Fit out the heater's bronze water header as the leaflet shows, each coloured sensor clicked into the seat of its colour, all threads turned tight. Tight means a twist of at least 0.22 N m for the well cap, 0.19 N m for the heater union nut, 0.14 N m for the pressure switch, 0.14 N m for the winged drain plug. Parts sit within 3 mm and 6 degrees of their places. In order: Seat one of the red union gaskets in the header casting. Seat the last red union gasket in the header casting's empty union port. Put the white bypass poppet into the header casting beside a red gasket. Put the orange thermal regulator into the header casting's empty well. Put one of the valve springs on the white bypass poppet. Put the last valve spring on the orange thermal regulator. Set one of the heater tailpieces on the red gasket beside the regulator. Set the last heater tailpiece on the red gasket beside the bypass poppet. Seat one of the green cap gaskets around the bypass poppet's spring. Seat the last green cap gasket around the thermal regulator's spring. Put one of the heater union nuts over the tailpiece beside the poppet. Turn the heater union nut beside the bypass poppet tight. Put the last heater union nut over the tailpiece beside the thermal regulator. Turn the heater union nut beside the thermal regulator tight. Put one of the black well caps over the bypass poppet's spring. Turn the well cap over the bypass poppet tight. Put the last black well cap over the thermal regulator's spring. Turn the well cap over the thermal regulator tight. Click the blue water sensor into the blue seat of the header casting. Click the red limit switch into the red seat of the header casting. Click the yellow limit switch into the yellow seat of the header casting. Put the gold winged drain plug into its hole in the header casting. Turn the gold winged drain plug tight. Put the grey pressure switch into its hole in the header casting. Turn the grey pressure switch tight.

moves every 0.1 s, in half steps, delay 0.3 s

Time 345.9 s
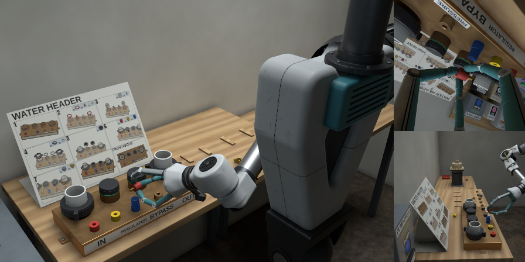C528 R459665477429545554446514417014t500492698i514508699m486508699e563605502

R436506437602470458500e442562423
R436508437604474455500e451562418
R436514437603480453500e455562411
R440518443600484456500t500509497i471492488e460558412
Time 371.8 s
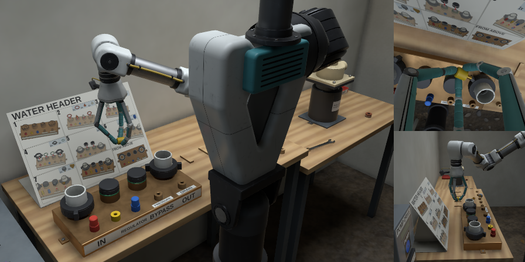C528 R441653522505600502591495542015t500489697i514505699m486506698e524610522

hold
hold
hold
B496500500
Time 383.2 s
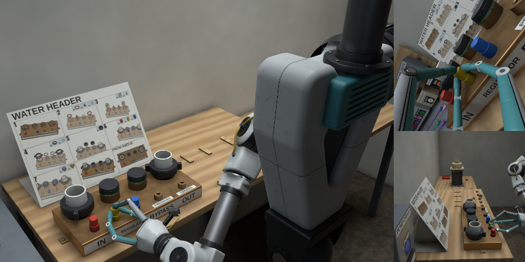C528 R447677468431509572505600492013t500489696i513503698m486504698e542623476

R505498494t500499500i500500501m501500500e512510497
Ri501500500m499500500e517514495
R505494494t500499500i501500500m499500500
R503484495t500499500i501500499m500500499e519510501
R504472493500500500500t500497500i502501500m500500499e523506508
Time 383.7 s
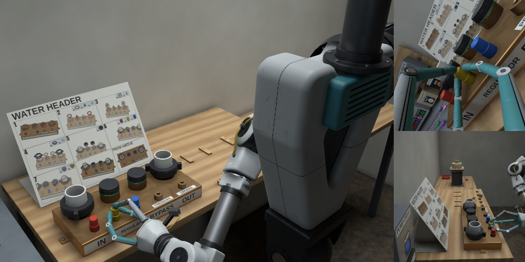C528 R447677467431508572505600493017t500487696i515505699m484505699e542623476

R507452490491500492500t500489502i509507501m493506500e537506520
R513434486483500484500t500487503i509508501m491509501e551502531
R516416483471500473500t500490503i507508501m493507501e548492542
R517404480465500466500t500495501m498503500e534480546
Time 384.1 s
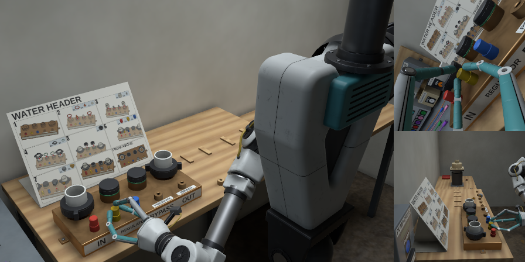C528 R448675467431509572505600492021t500485696i516505698m482506698e546625476

R515400479460500462500t500497500m500501500e517470543
R513408480460500462500t500498500i501501500e504470534
R510434485471498471500
hold
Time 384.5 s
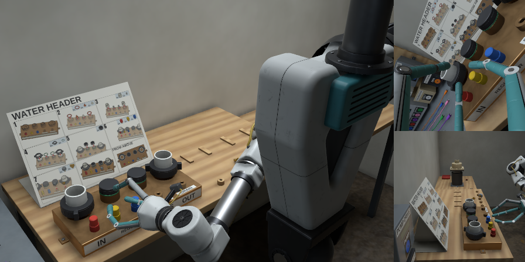C528 R451662464435534568522594474044t500472699i525514699m474514699e553623483

R502486493
hold
hold
hold
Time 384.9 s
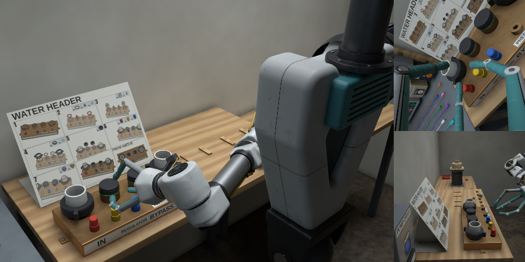C528 R453655462440551562534586462046t500471699i526514699m474515699e553620486

R513502515496502499500
R528506533489504497500
R551512562480508495500
R570516584473510493500
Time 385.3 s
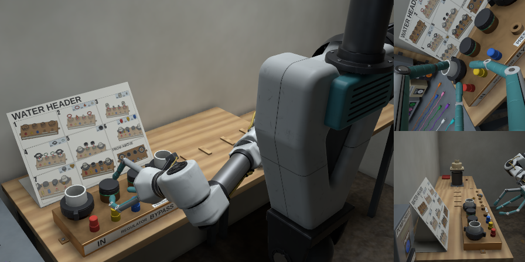C528 R453655462440551562534586462046t500471699i526514699m474515699e553620486

R585520607468512491500
R595522618466514489500
R601524625463516488500
R601524627463516486500e646428558
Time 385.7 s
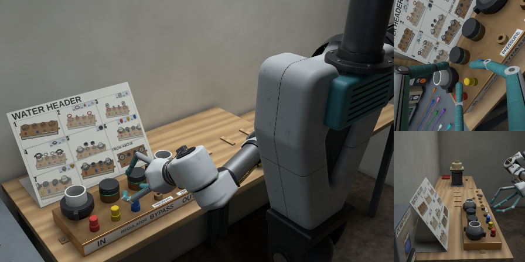C528 R463658474445561557535579449046t500471699i526514699m474515699e568617494

R602524629463518486500e640418551
R602522629463518486500
R602522629465520485500
R602524629465520485500
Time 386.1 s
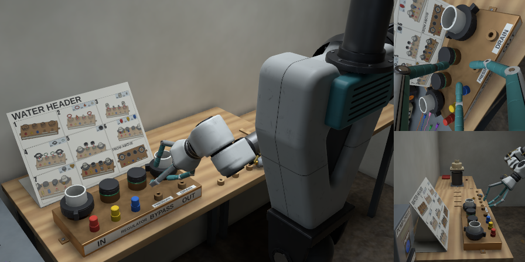C528 R480664495455576547535564431046t500471699i526515699m474515699e591607504

R600524629466522483500
R600524629466522483500
R600524629467522480500
R600524629467524480500
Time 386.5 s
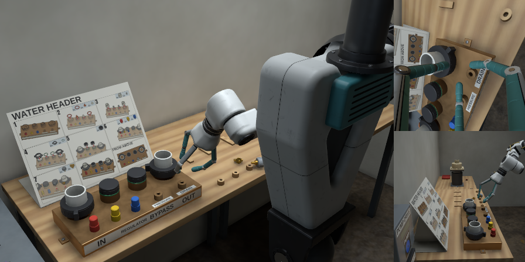C528 R495668513465586537531548418046t500471699i526515699m474515699e606597508

R600526629469524480500
R600526629469524480500
R597524626471524479500
R595524618473522479500
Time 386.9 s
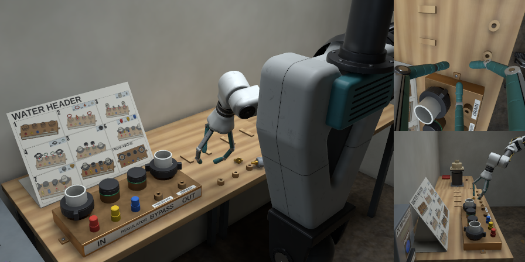C528 R515674536480596522523526406046t500471699i526515699m474515699e618584509

R583520605476520482500
R571518588480516483500e464496513
R556514569485514485500e462496513
R542510550490510488500
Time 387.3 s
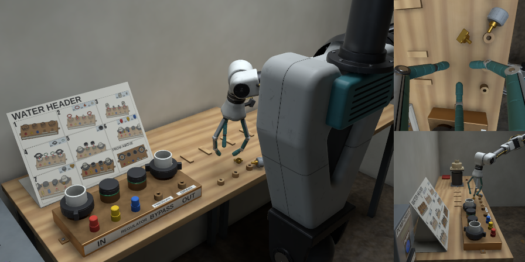C528 R531679555493599508513509401046t500471699i526515699m474515699e616581511

R525504530
hold
R505498503499502498500
hold
